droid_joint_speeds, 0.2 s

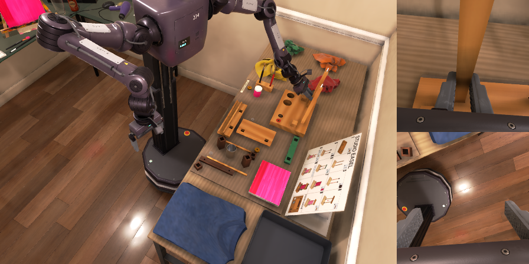R joints 12 118 -19 129 -68 18 125, 320 -403 1147, 0 0 -100, 0 -100 0, 110. L joints 54 64 -110 64 16 -15 -72, 580 556 899, 79 24 -57, 28 -96 0, 17. Torso joints 887. Base. Camera 865 -723 2000, -41 45 -80, 71 70 3

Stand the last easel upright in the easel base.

[-0.01, 0.00, 0.01, 0.00, 0.00, 0.00, 0.00, 0.00, -0.01, -0.02, 0.00, -0.03, 0.00, 0.01, 0.01, 1.00, 0.000, 0.000, 0.000, 0.00]
